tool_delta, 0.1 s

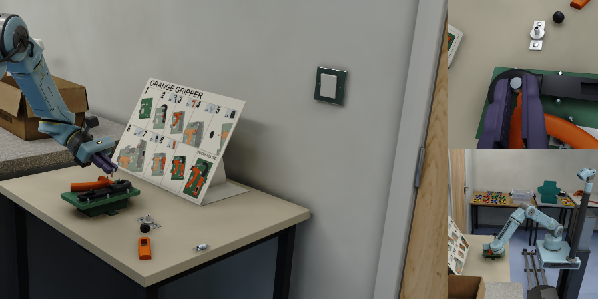R -263 441 1286, 78 46 -43, -48 0 -88, 11. Base. Camera 544, 2 28 96, 100 -6 0

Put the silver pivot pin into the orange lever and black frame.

R493500499498505501495 B500500500
